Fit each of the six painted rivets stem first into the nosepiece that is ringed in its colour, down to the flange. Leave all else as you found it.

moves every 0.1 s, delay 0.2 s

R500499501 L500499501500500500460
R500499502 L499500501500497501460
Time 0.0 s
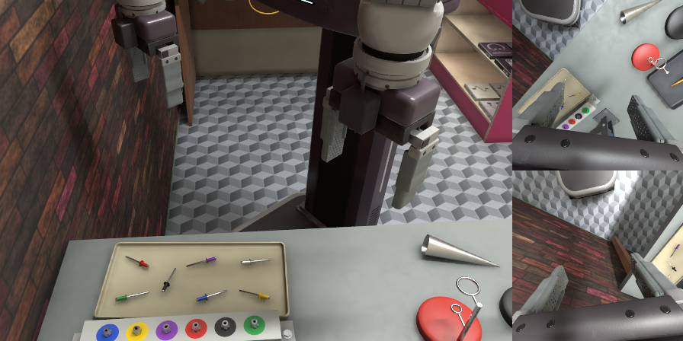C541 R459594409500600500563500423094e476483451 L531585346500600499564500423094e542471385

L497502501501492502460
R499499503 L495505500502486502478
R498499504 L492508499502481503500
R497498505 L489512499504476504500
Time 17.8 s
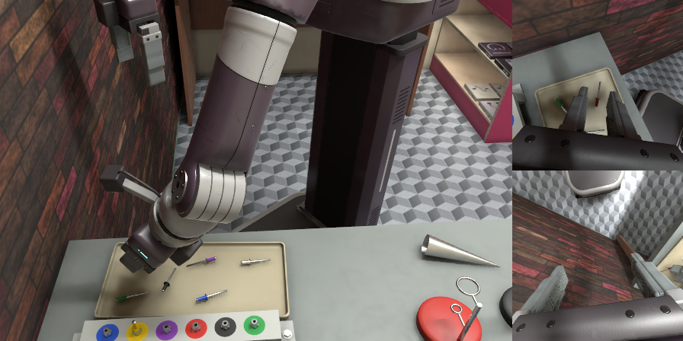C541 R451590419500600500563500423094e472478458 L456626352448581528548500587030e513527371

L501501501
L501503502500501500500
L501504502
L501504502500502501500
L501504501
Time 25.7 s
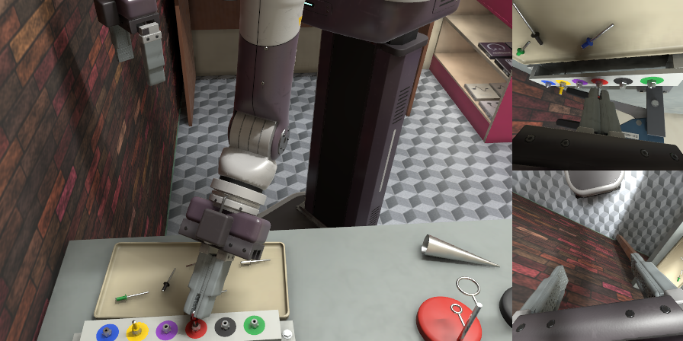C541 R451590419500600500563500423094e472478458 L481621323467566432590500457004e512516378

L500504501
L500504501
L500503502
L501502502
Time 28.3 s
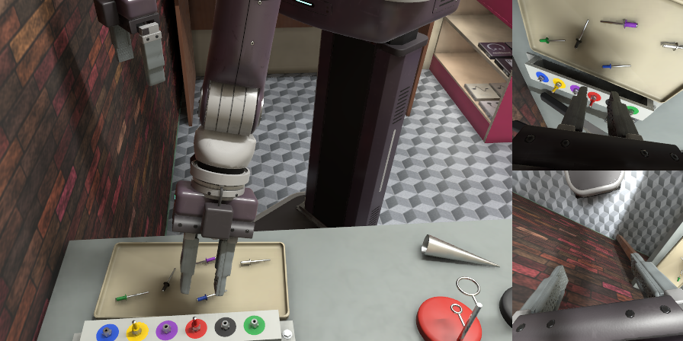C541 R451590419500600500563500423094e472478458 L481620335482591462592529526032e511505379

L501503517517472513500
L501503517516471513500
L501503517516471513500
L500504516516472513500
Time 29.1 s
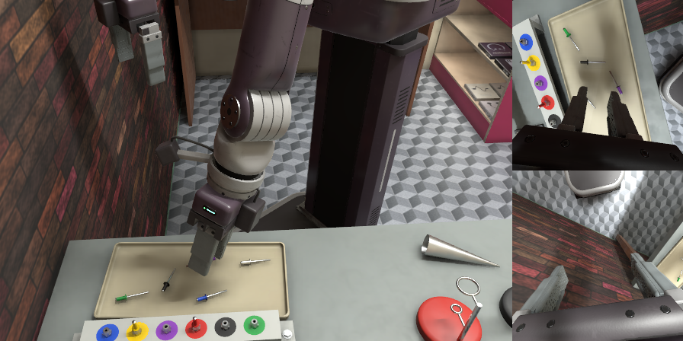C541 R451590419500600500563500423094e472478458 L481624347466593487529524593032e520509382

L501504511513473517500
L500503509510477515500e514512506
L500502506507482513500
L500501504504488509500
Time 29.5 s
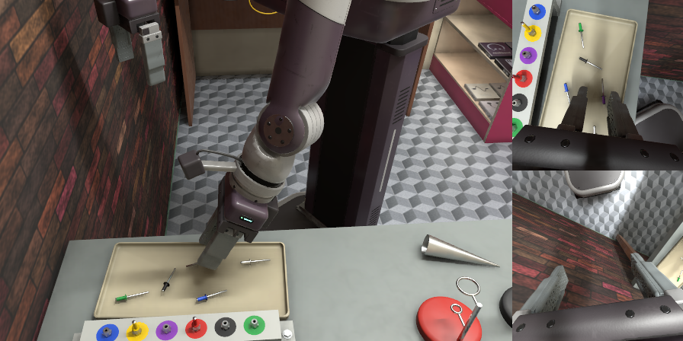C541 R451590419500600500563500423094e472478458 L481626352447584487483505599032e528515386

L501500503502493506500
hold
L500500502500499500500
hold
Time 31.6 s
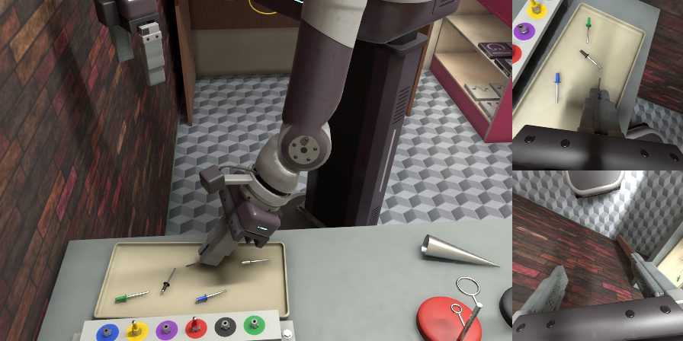C541 R451590419500600500563500423094e472478458 L480631353442580484474501596004e529522388

L500491501
L500491501
L500494501
hold
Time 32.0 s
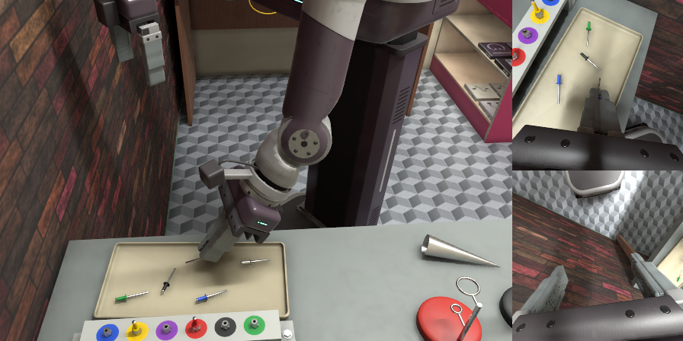C541 R451590419500600500563500423094e472478458 L480628353442580483473501596004e530519388

hold
L500498499498503497504
L499496497494506494500
L498494495490509490500
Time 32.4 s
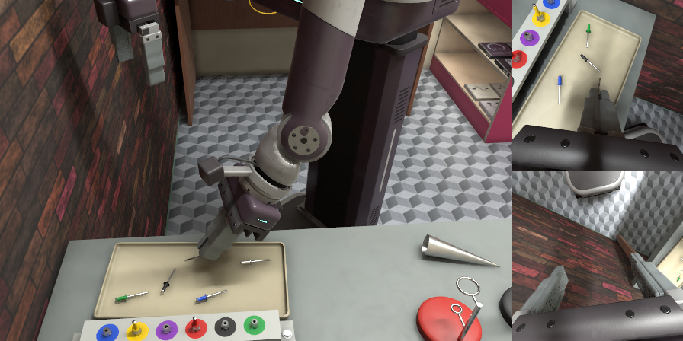C541 R451590419500600500563500423094e472478458 L480627353444581484475502597004e529518388

L497492492488513486500
L497491489486516482500
L496490485484517480500
L495490484483518479500
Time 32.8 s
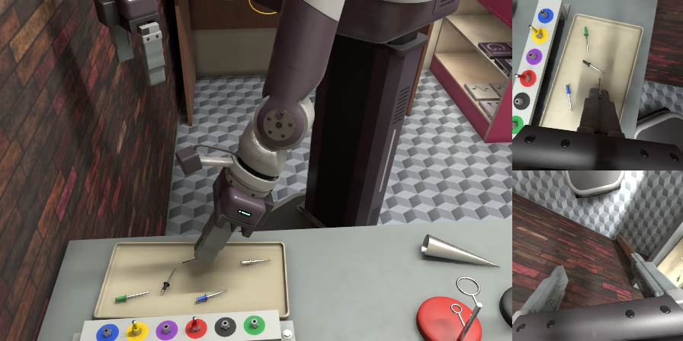C541 R451590419500600500563500423094e472478458 L479624349457588478496522597004e525514390

L494489483484518478500
L494489482484518477500
L494489482485518476500
Re500501500 L494489482486517476500e469496495
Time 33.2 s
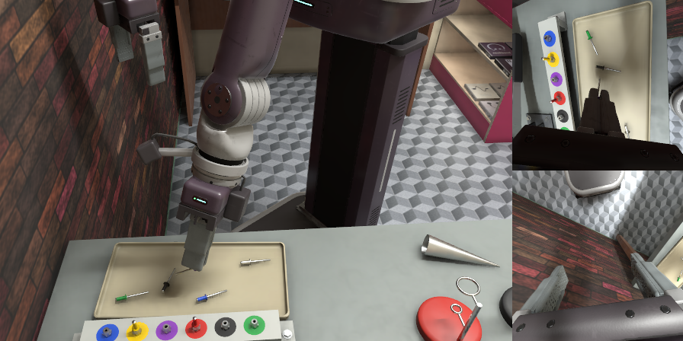C541 R451590419500600500563500423094e472478458 L477620341479591465532540586004e514509388

Re500502500 L494490481487516475500e472503499
L494490481488515474500
L495491482488514473500
L494493482489512471500
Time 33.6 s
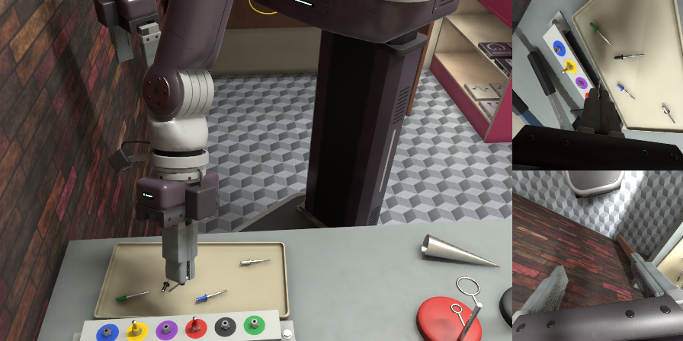C541 R451590419500600500563500423094e472479458 L474616333502586450566536566004e502508386

L494494483491511471500
L496496487493508475500
L497497490494505480500
L498498494496504486500
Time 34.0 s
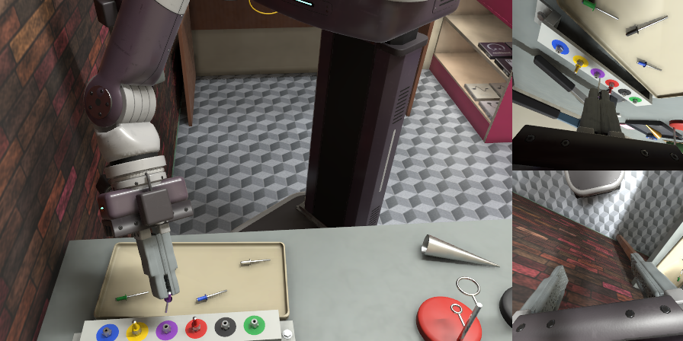C541 R451590419500600500563500423094e472479458 L471614325528572436586510549004e493519388

L500499498498502491500
L500499500
L500499500499500499500
hold
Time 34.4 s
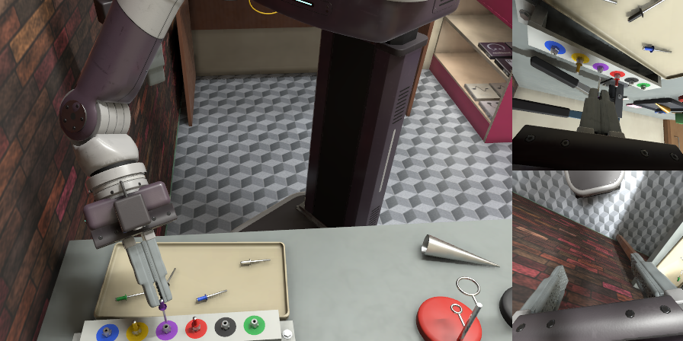C541 R451590419500600500563500423094e472479458 L470613323535566434588501547004e490525389

hold
L500500501
L500501501
L500503501
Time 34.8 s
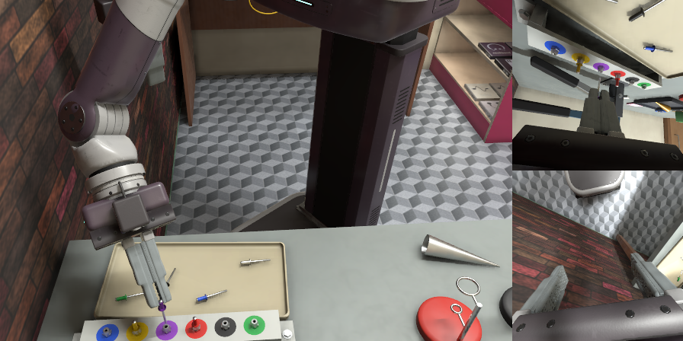C541 R451590419500600500563500423094e472479458 L470614323535566433588501547004e490526389

L500503501
L501503501
L501502501
L501502501
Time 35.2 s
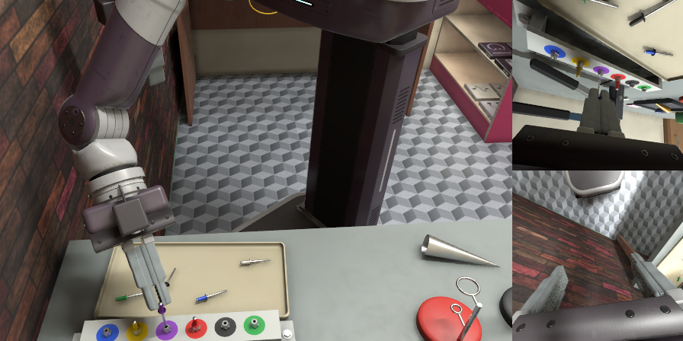C541 R451590419500600500563500423094e472479458 L470616323535566433588501547004e490528389

hold
L500500501
L500501501
L501501501
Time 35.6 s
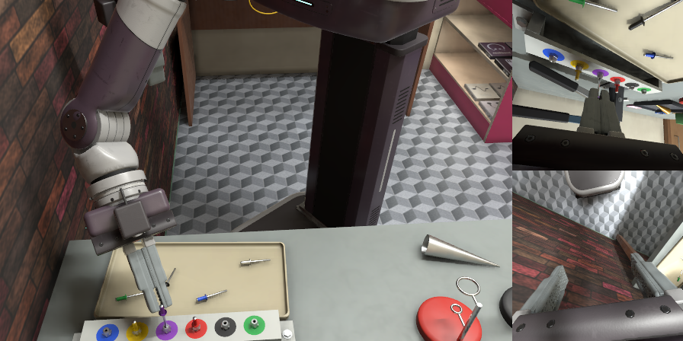C541 R451590419500600500563500423094e472479458 L470616323535566433588501547004e490528389

L501501501
L501501501
L501502500
L501504500
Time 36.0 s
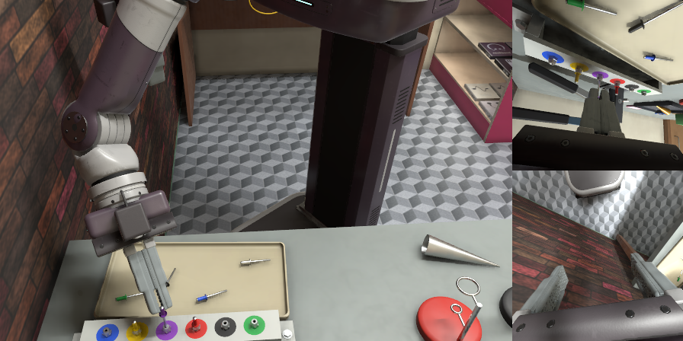C541 R451590419500600500563500423094e472479458 L470617323535566433588501547004e490529389

L501504501
L500504501
L500504501
L501505501
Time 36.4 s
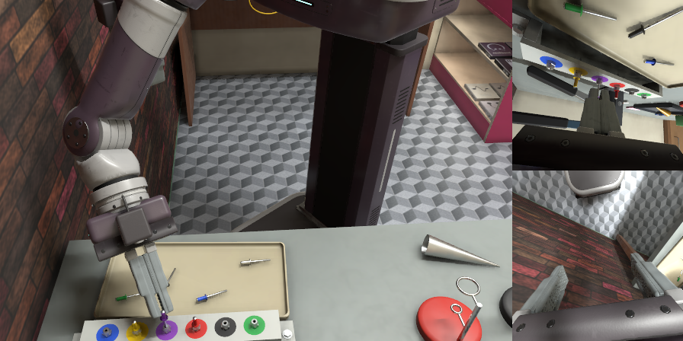C541 R451590419500600500563500423094e472479458 L470619323535566433588501547004e490532388

L501505501
L501504501
L501504501
L501504501
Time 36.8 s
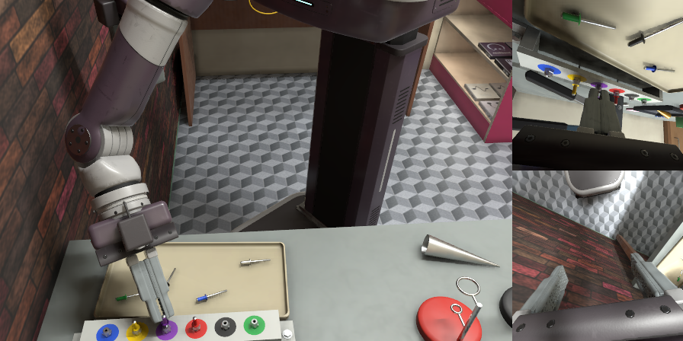C541 R451590419500600500563500423094e472479458 L470622323535566433588501547004e490534388

L500503501
L500502501
L501501501
hold
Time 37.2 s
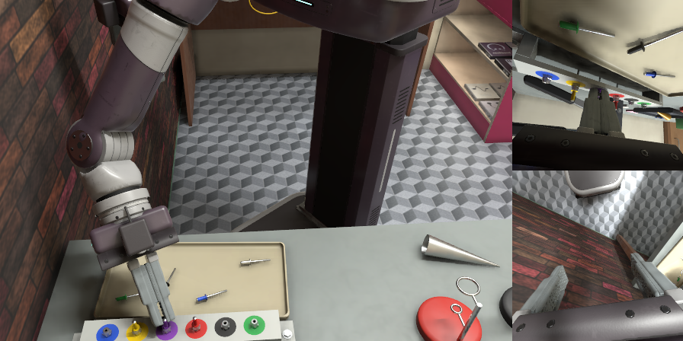C541 R451590419500600500563500423094e472479458 L470623323535566433588501547004e490536389

hold
L501500501500500500516
hold
hold
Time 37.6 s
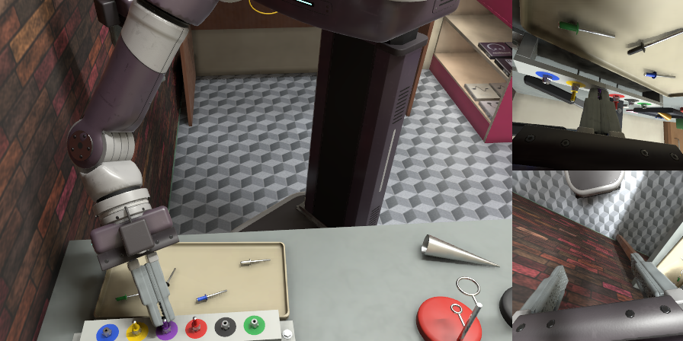C541 R451590419500600500563500423094e472479458 L470624323535565433588501547020e490536389

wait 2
L499491503
L498484505501501501510
L498487506505508505500
L500495508510515509500
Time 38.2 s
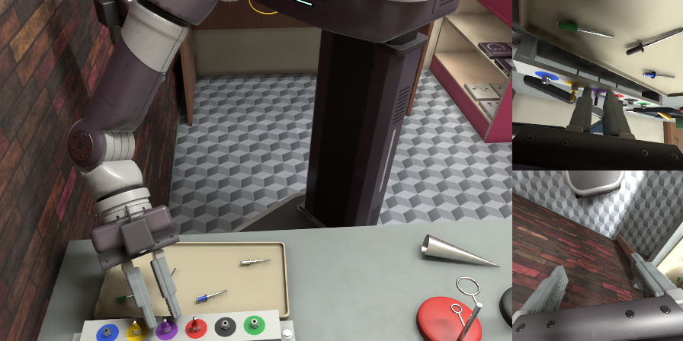C541 R451590419500600500563500423094e472479458 L470621324534566433589502546030e490532389

L501500511514518514500
L500502514518519518500
L500504519522519518500
L500505523523519516500
